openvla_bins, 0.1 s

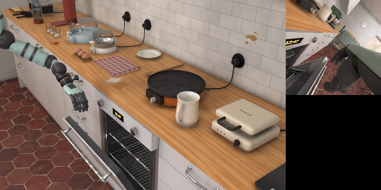R -313 68 1639, 16 97 17, 66 2 -75, 59, tips 15 10 124, 24 84 126, 5 84 125, -14 84 122, -36 84 109. Camera 1720, 1 -88 -47

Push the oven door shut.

125 130 124 123 116 123 157 128 128 128 128 128 128 128 128 128 128 128 128 128 128 128
